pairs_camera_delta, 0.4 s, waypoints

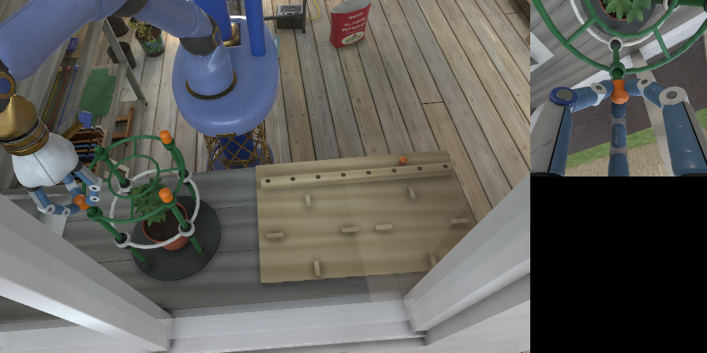R -325 41 628, 7 61 79, 54 65 -54, 14, tips 0 -14 146, 14 8 146, -13 7 146. Base. Camera 887, -7 -54 -84

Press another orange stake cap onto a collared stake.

position x=+0 y=+11 z=+18 rotation rx=-1.1 ry=+1.0 rz=-0.5 grip=+1 thumb thumb_x=+0 thumb_y=+24 thumb_z=-15 index index_x=-30 index_y=-18 index_z=-24 middle middle_x=+29 middle_y=-18 middle_z=-23 | base forward=+0 left=+0 turn_left=+0.0
